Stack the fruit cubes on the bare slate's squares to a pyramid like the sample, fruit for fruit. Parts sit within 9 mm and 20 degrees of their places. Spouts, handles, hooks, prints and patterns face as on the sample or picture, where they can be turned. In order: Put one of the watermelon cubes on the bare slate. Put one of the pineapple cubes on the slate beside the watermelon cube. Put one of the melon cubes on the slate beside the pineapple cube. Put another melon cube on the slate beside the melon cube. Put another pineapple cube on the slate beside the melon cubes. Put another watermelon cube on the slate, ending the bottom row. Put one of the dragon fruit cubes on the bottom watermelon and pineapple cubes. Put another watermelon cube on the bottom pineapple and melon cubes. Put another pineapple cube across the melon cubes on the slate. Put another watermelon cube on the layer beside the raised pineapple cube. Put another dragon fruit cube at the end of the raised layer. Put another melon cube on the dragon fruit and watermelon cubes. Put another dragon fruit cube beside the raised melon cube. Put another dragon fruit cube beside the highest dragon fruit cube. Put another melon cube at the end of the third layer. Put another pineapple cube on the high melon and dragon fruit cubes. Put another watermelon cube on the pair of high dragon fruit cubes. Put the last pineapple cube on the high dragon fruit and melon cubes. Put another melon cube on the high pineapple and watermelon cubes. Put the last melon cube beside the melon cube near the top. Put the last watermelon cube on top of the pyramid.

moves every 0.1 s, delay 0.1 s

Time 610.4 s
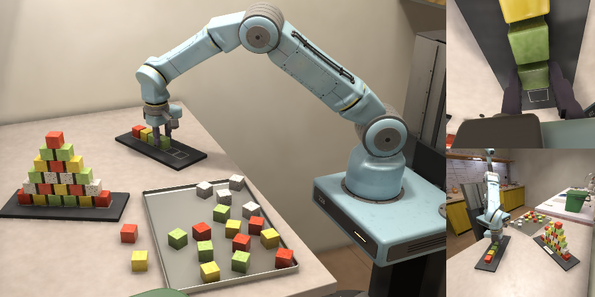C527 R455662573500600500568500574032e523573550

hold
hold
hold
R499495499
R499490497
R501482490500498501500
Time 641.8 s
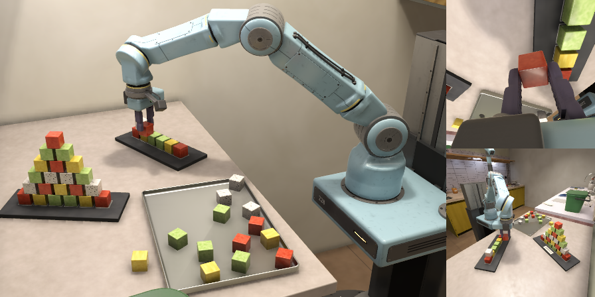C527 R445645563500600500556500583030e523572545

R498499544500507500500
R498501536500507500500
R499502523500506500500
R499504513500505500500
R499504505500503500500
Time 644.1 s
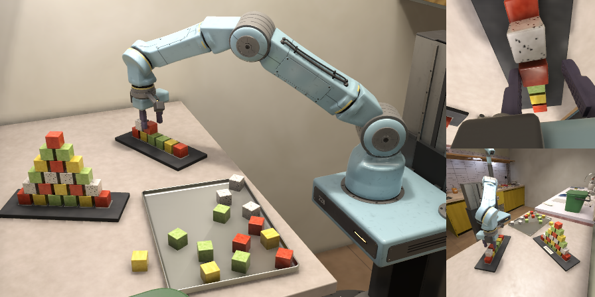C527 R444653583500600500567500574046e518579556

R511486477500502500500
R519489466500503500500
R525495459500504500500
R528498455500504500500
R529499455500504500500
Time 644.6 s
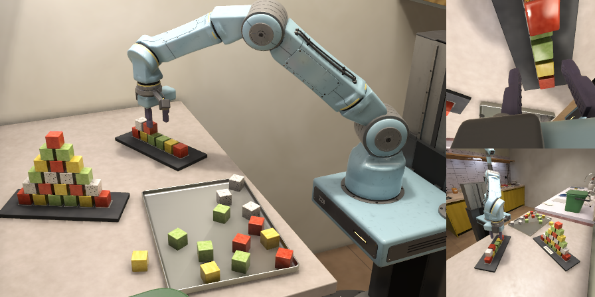C527 R452647569500600500571500571046e526569547

R529501456500504499500e523481471
R528502456500504499500
R528502455500504500500
R529502456500504500500
R529502456500504499500
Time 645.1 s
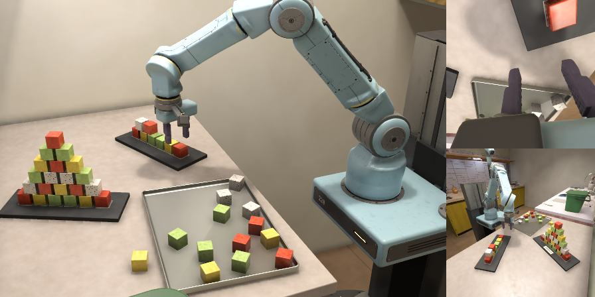C527 R467648544499600500576500565046e539558532

R528503456500504499500
R529503456499503500500
R529503456499503500500
R529503456500504500500
R528503456500504500500
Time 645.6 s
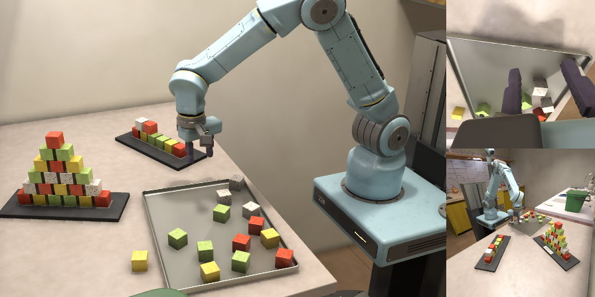C527 R483649520500600500580500560046e551552522

R529504455500504499500
R529504456500504499500
R528504456500504500500
R529503456500503500500
R529504457500503500500
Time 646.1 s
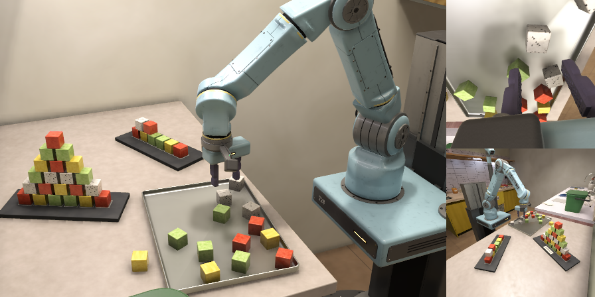C527 R499651496500600500585500553046e562550512

R529505456499504500500
R529505455499504500500
R528505457500504499500
R525505462500504499500
R520506469500503500500
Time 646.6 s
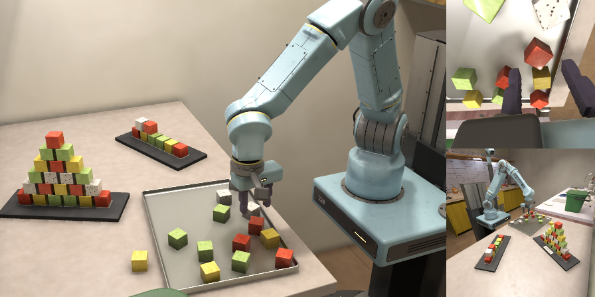C527 R514654473500600500588500547046e571551502

R513506480500503500500
R507506490
R502504496499501500500
hold
hold
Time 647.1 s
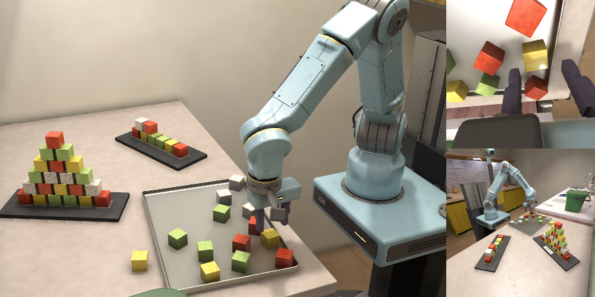C527 R521657463500600500590500543046e574553497

hold
R500505501
R500511502
R500515502500501500500
R501515501
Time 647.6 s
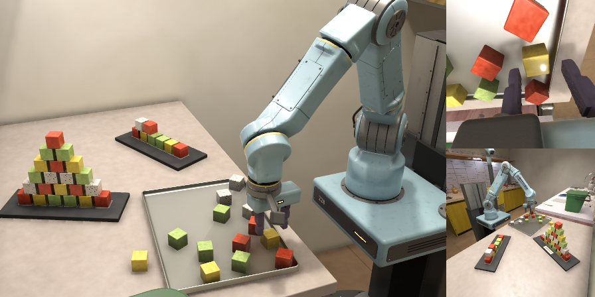C527 R521660463500600500591500543046e573554496

R503511501
R503506501
hold
R500501500
R500501500500500500483
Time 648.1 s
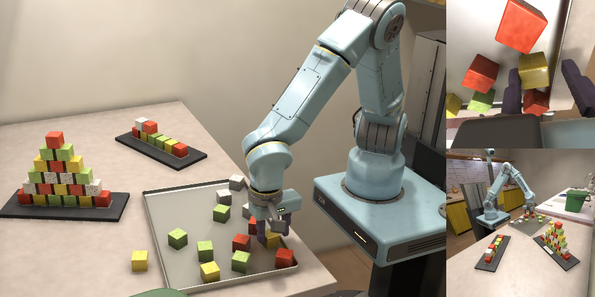C527 R522664464500600500591500542046e572555494

hold
hold
hold
hold
hold
hold
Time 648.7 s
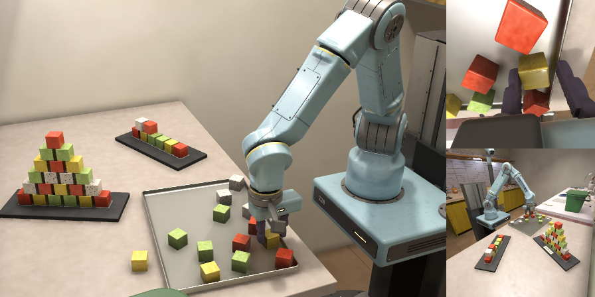C527 R522664464500600500591500542034e572555494

hold
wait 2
R500495500
R500488500
R499478502500499500500
R496470506500498500500
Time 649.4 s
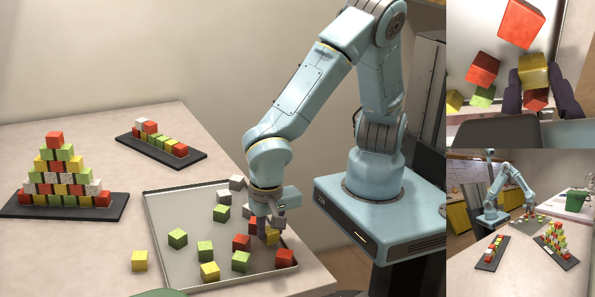C527 R522661464500600500591500542030e572554495

R489468518500497500500
R482470530500496500500
R476477538500496500500
R473485542501496500500
R472491544501496500500
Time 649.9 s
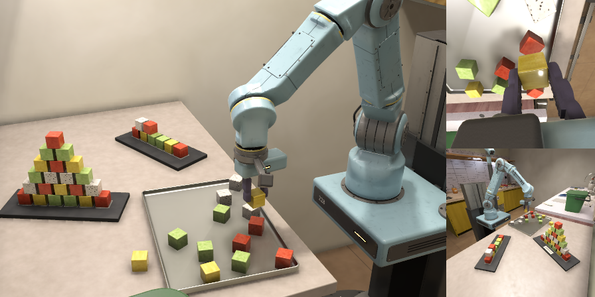C527 R513646478500600500588500548030e574548507

R472494545500496500500
R473496544500496500500
R472497543500496500500
R472498544500496500500
R472499545500497500500
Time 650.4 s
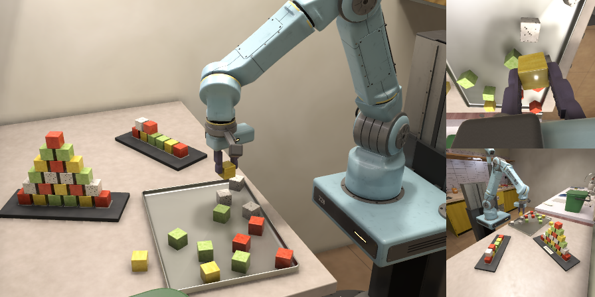C527 R498643502500600500584500555030e566547516

R472499544501497500500
R473499544501496501500
R473500544500496501500
R472500545500496500500
R472500543500496500500
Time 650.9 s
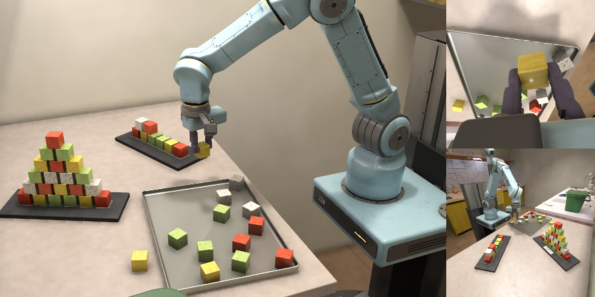C527 R483643526500600500580500561030e555550524

R473501543500496500500
R473501544500496500500
R472501545501496500500
R472501545501497501500
R472502544500497501500
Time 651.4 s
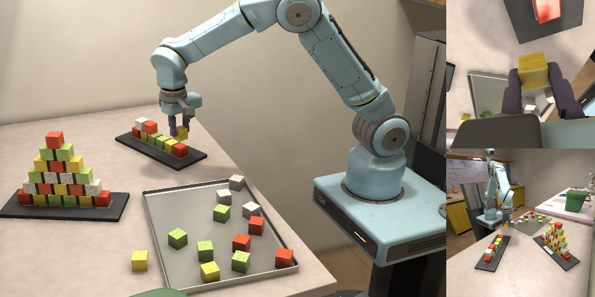C527 R468643550501600500575500566030e541556533

R472502544500496500500
R473503543500496500500
R476503538500496500500
R481504531500496500500
R487505519500497501500
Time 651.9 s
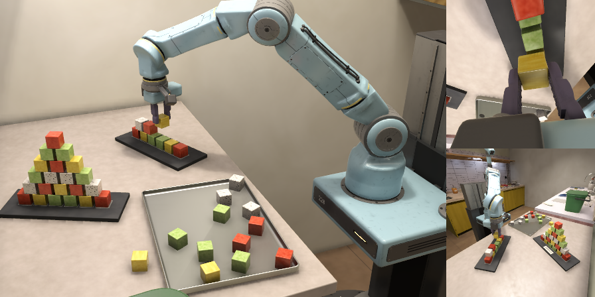C527 R454644572501600500570500572030e528567546

R493506511500498501500
hold
hold
hold
R500500500
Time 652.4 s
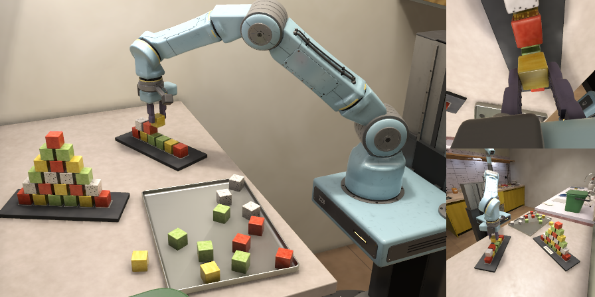C527 R451646577500600500568500574030e525571550

hold
R500504500
R500510500
R500515500501499500500
R500517501
R500514500500500500500
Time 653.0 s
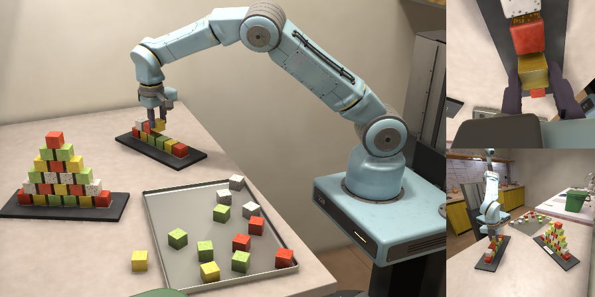C527 R451651577500600500567500574030e524572550

R500510500
R500505500500500500517
R500502500
hold
hold
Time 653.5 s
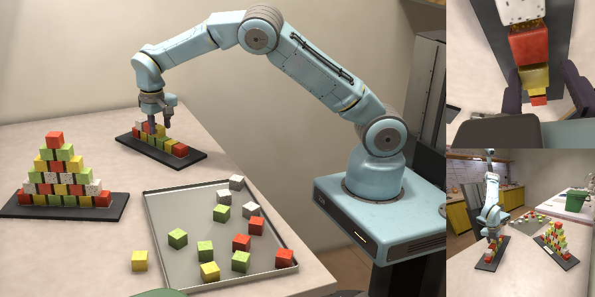C527 R451655577500600500567500574047e522573550

hold
hold
R500495499
R500489497
R502483489500499500500
R505480479500498500500
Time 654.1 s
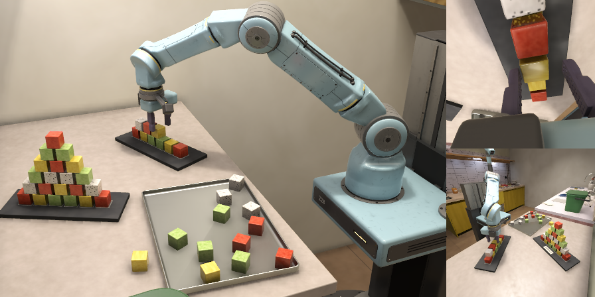C527 R451652576500600500567500574047e523572549

R513483465500497500500
R519490455500497500500
R523496450500496500500
R523499450500496500500
R524501451500496499500
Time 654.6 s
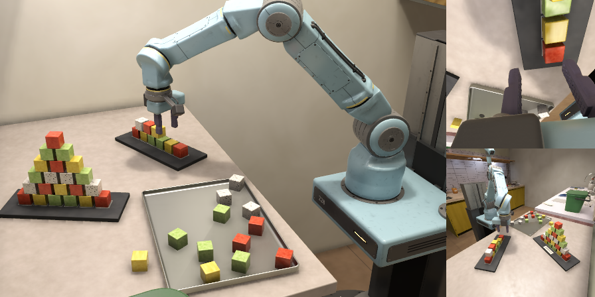C527 R460646554499600500563500578047e532563539

R524502451500496499500
R524502450500496500500
R524503450499496500500
R524504452499496500500
R523504452500497500500
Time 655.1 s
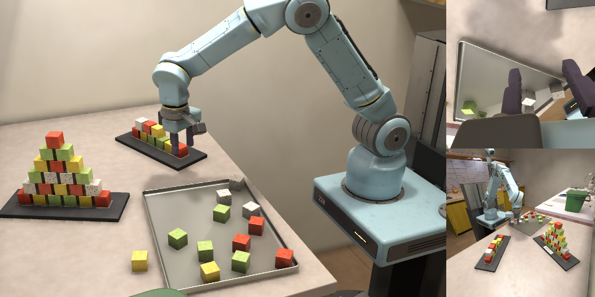C527 R473647527500600500557500582047e543556527

R524504451500497500500
R524504452500496500500e516497478
R524505452500496499500
R524505450500496499500
R524505451500496500500
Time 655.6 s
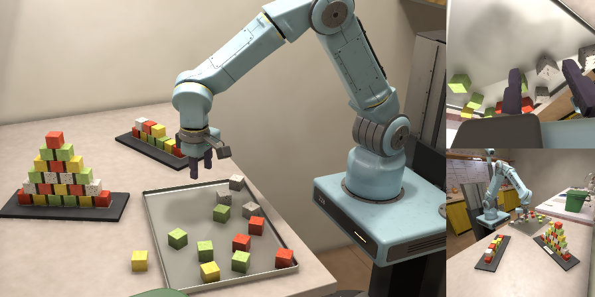C527 R486649501500600500551500586047e552553516

R525505451500496500500
R524506452500496500500
R524506451500496500500
R524506451500496500500
R524506452499496500500
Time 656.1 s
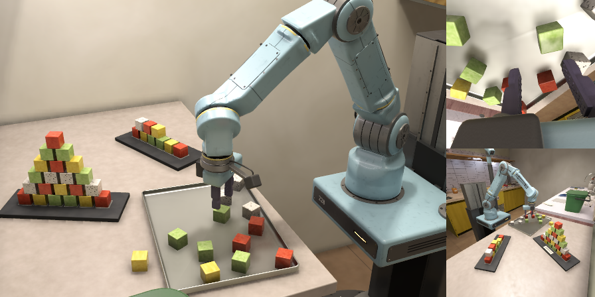C527 R499652474500600501545500589047e559554505

R521506459499497500500
R517507467500497500500
R511507477500497500500
R505506488500497500500
R502504497
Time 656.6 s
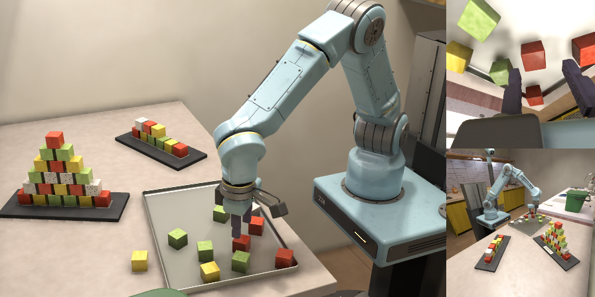C527 R508656456500600500539500592047e563558496

hold
R500500500
hold
R499501500
R499507501500501500500
R499513501
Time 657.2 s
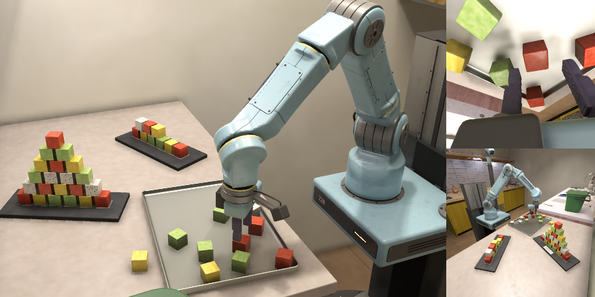C527 R508657456500600500538500592047e563558495

R499516501500501500500
R500517502
R501513502
R501508502
hold
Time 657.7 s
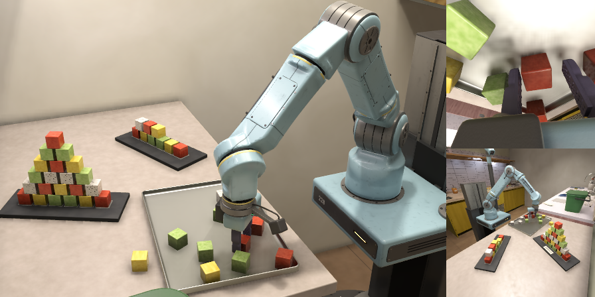C527 R508665457500600500540500592047e560561493

hold
R500500500
R500500500500500500483
hold
hold
hold
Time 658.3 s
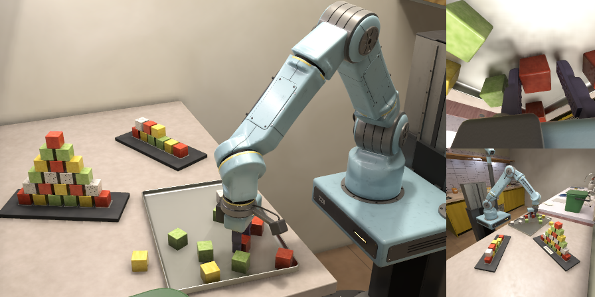C527 R508665457500600500540500592035e560561493

hold
hold
R500495500
R500489501
R498480506500501500500
R494474513500502500500
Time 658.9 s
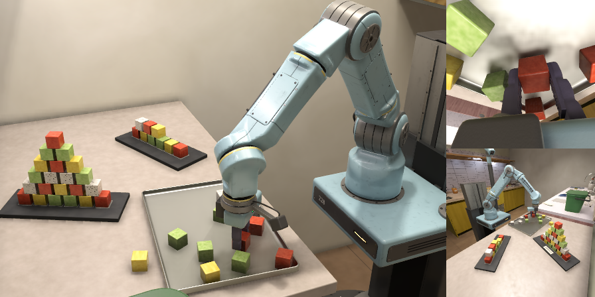C527 R508662457500600500540500592030e561560493

R488475527500503500500
R483480539500504500500
R480486545500504499500
R479490546500503500500
R479493547500503500500
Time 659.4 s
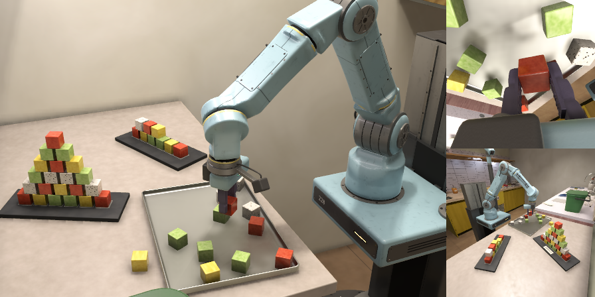C527 R500651475500600500545500589030e561554504

R479494547500504500500
R479495547500504500500
R479496547500504500500
R479496547500504500500
R478496547500503500500
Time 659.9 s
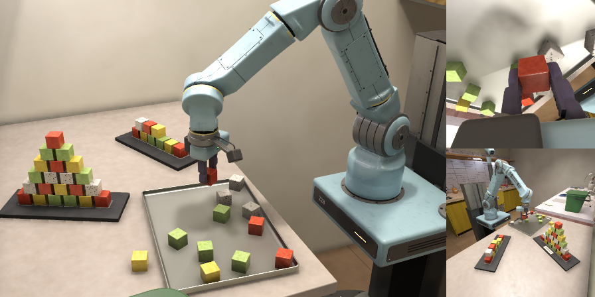C527 R489648501500600500551500586030e556552515

R479497547501503500500
R479498547501504500500
R479498547500504500500
R478497548500504500500
R479497548500504500500
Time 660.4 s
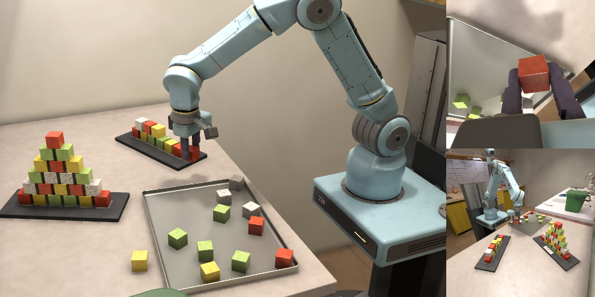C527 R477647526500600500557500582030e548553525

R479498547500503500500
R479498547500503501500
R479499547500504500500
R479499547500504500500
R479500546501504500500
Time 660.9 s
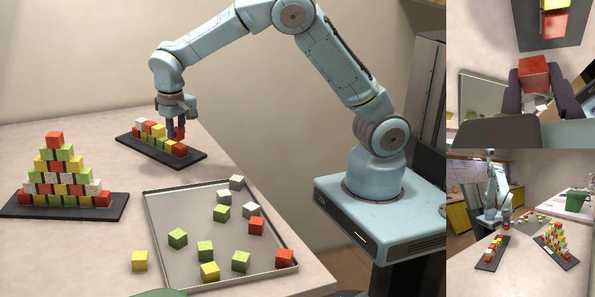C527 R466646552500600500562500578030e539558536

R482500541501504500500
R485502533500503500500
R490504521500503501500
R495505511
R498503504500501500500
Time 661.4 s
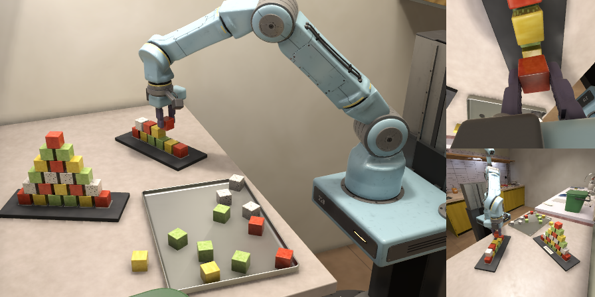C527 R458647570500600500567500574030e530565545

hold
hold
hold
hold
R500506500
R501513500
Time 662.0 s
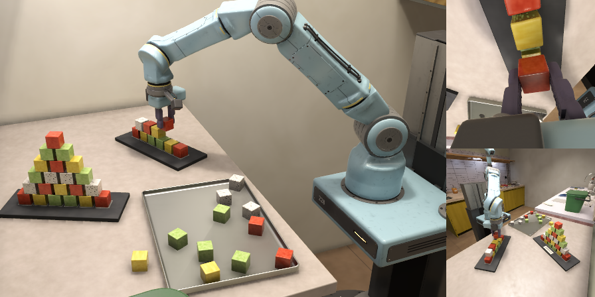C527 R458647570500600500568500574030e529565545

R500517500
R500517500
R500513500
R500507500500500500516
R500503500
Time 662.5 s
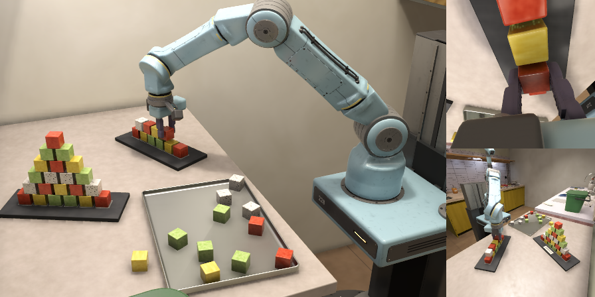C527 R458655570500600500567500574030e527568545

hold
hold
hold
hold
R500495499
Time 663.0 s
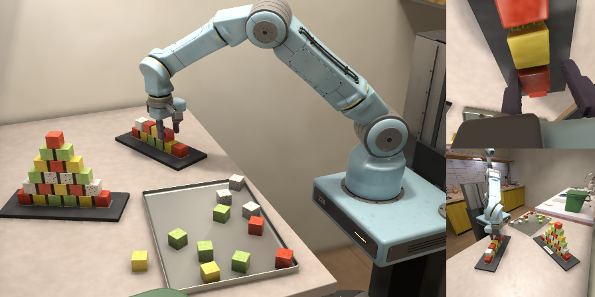C527 R458656570500600500567500574046e527568546

R500489497
R503481491500499500500
R508477484500497500500
R520482473500496500500
R531491464500495500500
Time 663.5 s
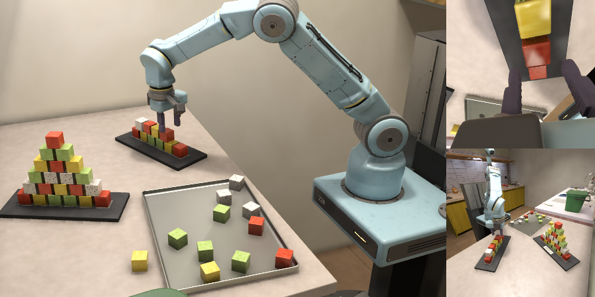C527 R460648565500600500565500576046e530564544

R537498460500494500500
R538503461500494500500
R537506462500495500500
R538506462500495500500
R538507462500494500500
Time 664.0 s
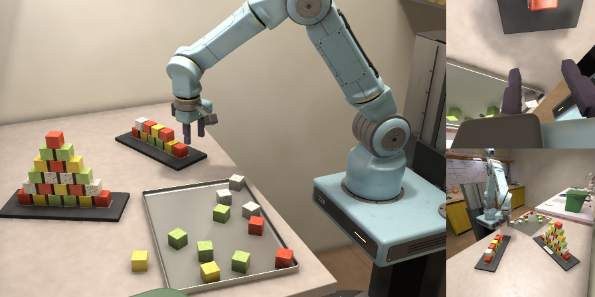C527 R480648544499600500557500582046e546552535

R538508462500494499500
R537509463500494499500
R537510463500494500500
R533509468500495500500
R526509474500495499500
